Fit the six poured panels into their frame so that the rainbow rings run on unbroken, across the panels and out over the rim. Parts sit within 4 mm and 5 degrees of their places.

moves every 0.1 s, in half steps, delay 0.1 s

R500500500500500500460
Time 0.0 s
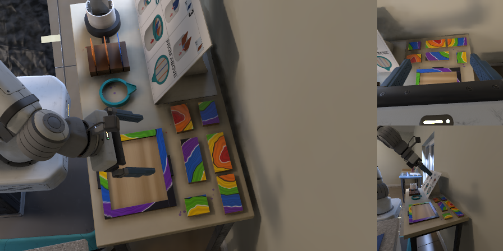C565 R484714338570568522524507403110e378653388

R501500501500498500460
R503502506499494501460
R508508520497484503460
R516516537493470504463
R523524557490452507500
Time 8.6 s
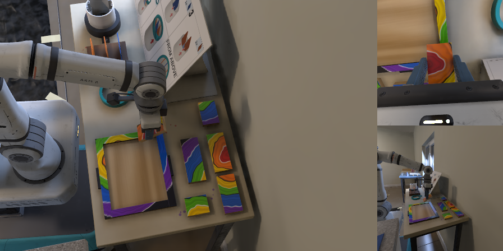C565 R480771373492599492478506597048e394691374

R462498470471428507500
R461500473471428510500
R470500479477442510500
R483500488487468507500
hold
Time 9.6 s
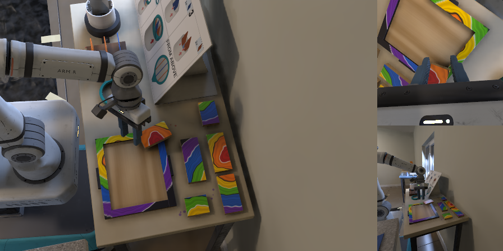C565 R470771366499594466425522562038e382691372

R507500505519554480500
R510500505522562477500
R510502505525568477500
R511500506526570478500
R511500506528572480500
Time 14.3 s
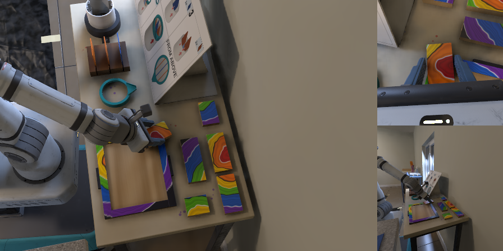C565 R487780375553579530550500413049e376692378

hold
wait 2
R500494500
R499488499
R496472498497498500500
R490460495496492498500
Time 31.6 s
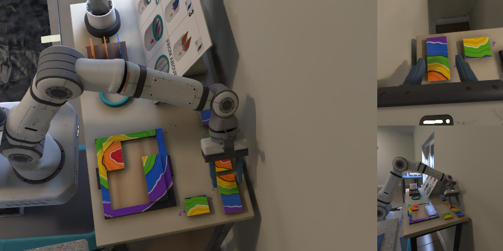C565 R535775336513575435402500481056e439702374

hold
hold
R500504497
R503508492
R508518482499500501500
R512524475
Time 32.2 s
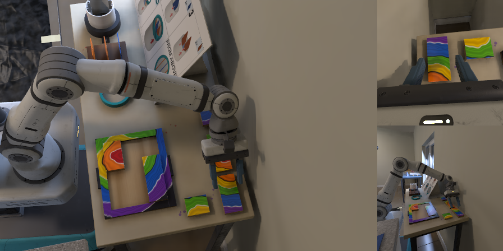C565 R535776336513575435402500481056e439702374

R511530476
R508528482500498500500
R505522493
R503512497
R500504500
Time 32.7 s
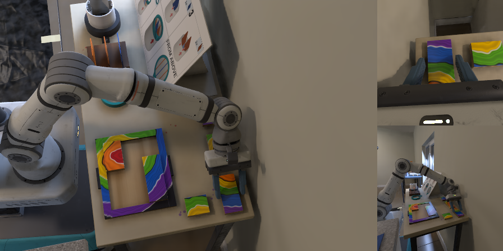C565 R537783331513574434402499480056e443705372

hold
hold
R500498500500500500482
hold
hold
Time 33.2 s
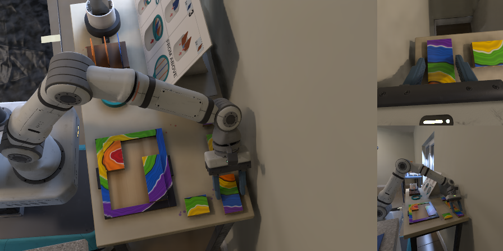C565 R538783331513574434402499480056e444705372

hold
hold
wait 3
R500496500
R497488500
R493468501
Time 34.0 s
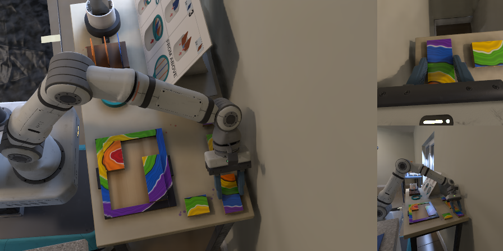C565 R538783331513574434402499480048e443705372

R483452499
R457448501500500497500
R429454500
R401468502499500496500
R384484501
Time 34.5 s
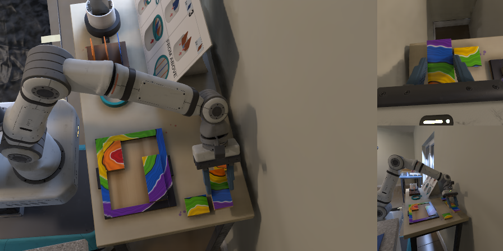C565 R527772331515574434402501479048e433699373

R374496502
R371498502503502503500
R373500501
R373500501
R374502502500500503500
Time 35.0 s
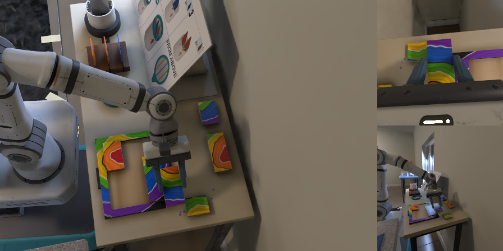C565 R496771332515574434402502480048e404691374

R377504502501500504500
R385510503
R400516500500502503500
R429518500
R459518500
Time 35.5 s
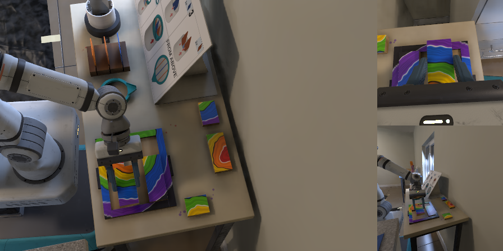C565 R467773333514574434402500479048e376692375

R482512501
R493508501
hold
hold
hold
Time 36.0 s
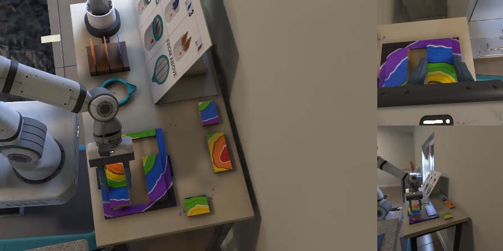C565 R464776333513574434402499480048e372693375

R500502500
R500508500
R500512500
R501514501
R500512503
R498512504
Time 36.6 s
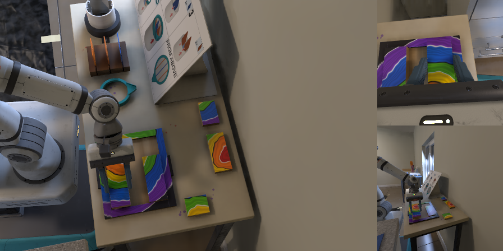C565 R464778333513574434402499480048e373692375

R498512504
R499510501
R497508500
R494508497
R496506498
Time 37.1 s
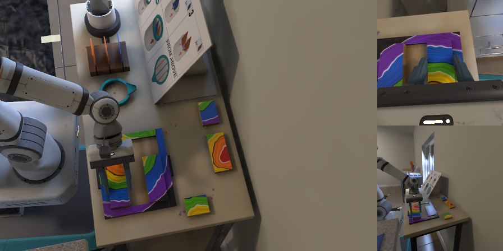C565 R463781334513574434402499480048e374692374

R499506499
hold
hold
R500502500500500500514
R500502500500500500508
hold
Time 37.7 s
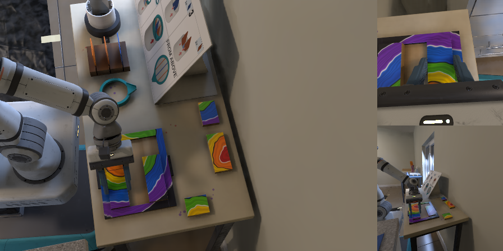C565 R463782333513574434402499480048e374692375

hold
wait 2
R500494500
R501486499501498499500
R509472497499494496500
R521460497495488488506
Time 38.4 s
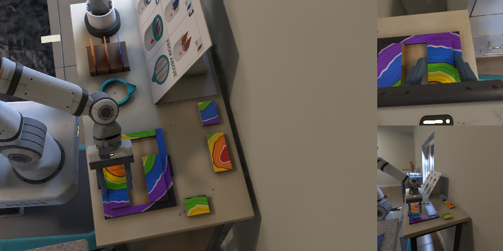C565 R463781333514574435402500479056e373692375

R547456492487474477500
R570460487483460467500
R585476486480450470500
R590488488481446477500
R587496488483442488500
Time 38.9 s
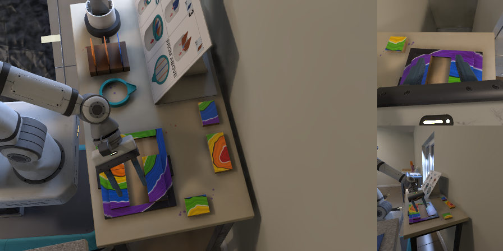C565 R476772331544562435412514455056e367694376

R580500489487442495500
R575502490491440505500
R573504490494440514500
R557500491495448513500
R543498493497460508500
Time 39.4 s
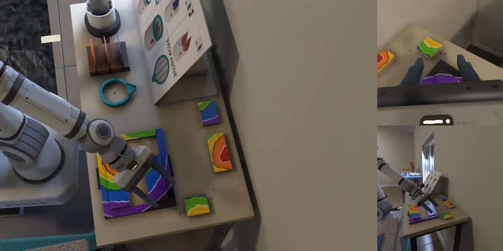C565 R496772328572557459445509417062e378692379

R533496497497466506500
R531498496496468504500
R541498494495458510500
R550498492497446517500
R550506492496442525500
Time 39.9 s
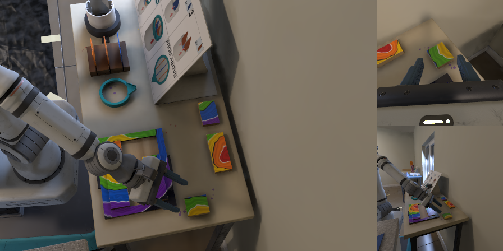C565 R506772327577561483476503403062e389691376

R541510492496446525500
R528514495495458521500
R519516496497474514500
R508512500498488507500
R504506499
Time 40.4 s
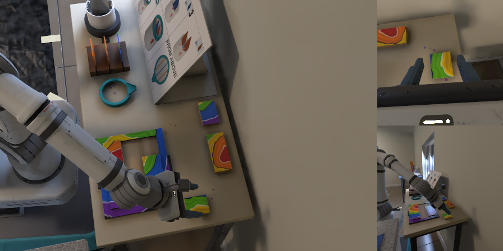C565 R515774325566575511516500401062e406692365

R500502500500498500500
R500500500
hold
hold
R500504500
R501508501
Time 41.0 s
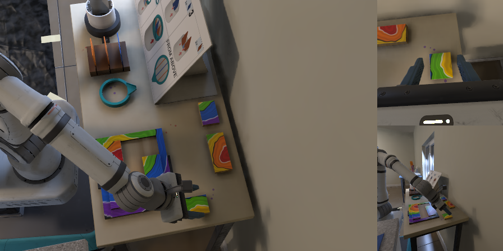C565 R516775325565575512518500402062e407692364

R504518502
R504524502
R504530499500498500500
R501528499
R501522499
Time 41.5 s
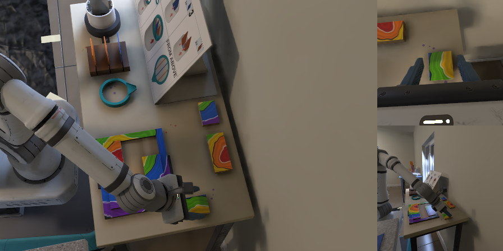C565 R516780325565575512519500402062e409693363

R500512500
hold
R500502500
hold
R500500500500500500476
hold
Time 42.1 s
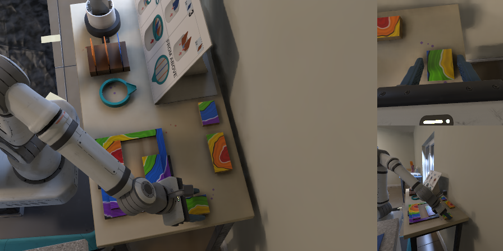C565 R516783325564575513519500402062e411693362

hold
hold
hold
hold
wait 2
R500494500
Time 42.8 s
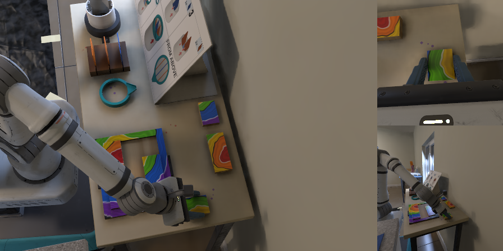C565 R516783325564575513519500402048e411693362

R499486501
R497470503500504497500
R494454508500510494500
R484448521501524486500
R473452533502540479500
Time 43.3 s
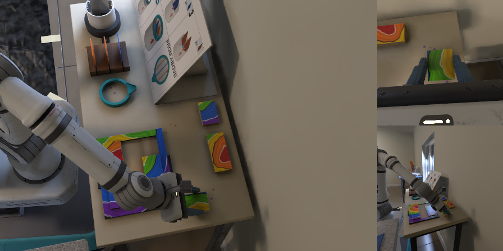C565 R516776326567574509514500401048e407692364

R460468548504554472500
R454484553504562472500
R454496545505552479500
R465502530506536489500
R477502522506524492500
